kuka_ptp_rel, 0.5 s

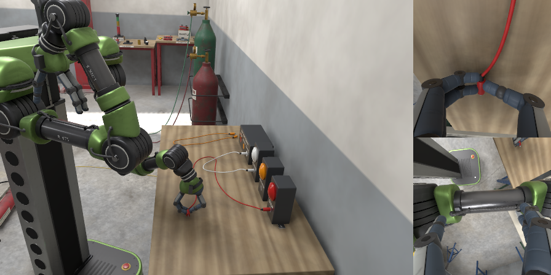R joints 2 80 129 1 110 -1, 252 -229 1309, 0 0 -100, 100 0 0, 126, tips 0 -75 146, 12 74 147, -12 74 147. L joints -22 10 113 -14 -87 -143, 530 40 811, -1 -20 -98, 96 26 -6, 4, tips 0 10 127, 12 -11 131, -12 -12 131. Torso joints 501. Base. Camera 867 -851 1614, -27 85 -44, 95 32 5

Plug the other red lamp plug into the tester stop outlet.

L: PTP_REL {A1 8.89, A2 7.75, A3 0.24, A4 -7.01, A5 -14.07, A6 -3.32}
L: GRIP(0.0)
L: SET_thumb({thumb_x 0.0, thumb_y -2.5, thumb_z -2.4})
L: SET_index({index_x 0.0, index_y 2.0, index_z -1.8})
L: SET_middle({middle_x 0.0, middle_y 2.0, middle_z -1.8})
